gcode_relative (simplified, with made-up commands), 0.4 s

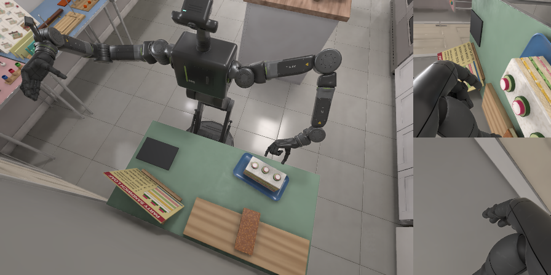R 476 -379 1474, 43 88 -17, 90 -43 5, 96, tips 15 -12 123, 21 106 124, 4 106 125, -13 107 122, -28 104 102. L 263 489 1041, 70 -7 -71, 10 100 0, 50, tips 15 -3 125, 15 -92 126, 7 -43 75, -10 -40 66, -21 -39 59. Base. Camera 683 306 1993, -38 -17 -91, -37 93 -2

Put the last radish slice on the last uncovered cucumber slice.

T1 G91 G1 X-1.0 Y0.1 Z0.3
T2 G91 G1 X-74.2 Y38.9 Z31.8 A0.0 B0.0 C0.0 S62.9
T2 M100 (thumb) 0.0 3.0 0.1
T2 M100 (index) 0.0 -2.7 0.0
